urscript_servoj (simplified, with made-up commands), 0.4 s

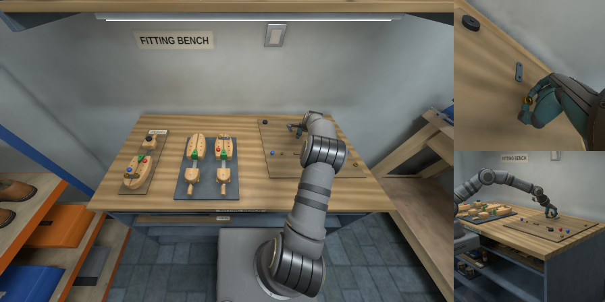R joints 20 49 -3 66 3 28 0, 638 -227 29, 0 0 -100, 91 -41 0, 6, tips 15 25 90, 15 50 91, 5 36 56. Torso joints 473. Base. Head 0 49. Camera 18 158 622, 65 0 -76, 0 -100 0
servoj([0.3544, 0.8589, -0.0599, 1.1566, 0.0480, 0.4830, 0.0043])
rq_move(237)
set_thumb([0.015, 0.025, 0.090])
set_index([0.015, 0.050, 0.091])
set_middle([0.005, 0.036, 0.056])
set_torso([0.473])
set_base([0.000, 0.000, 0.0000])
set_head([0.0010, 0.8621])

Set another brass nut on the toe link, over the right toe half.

servoj([0.4281, 0.6671, 0.1866, 1.3488, 0.0794, 0.5066, -0.3159])
rq_move(255)
set_thumb([0.015, 0.029, 0.089])
set_index([0.016, 0.046, 0.089])
set_middle([0.005, 0.037, 0.054])
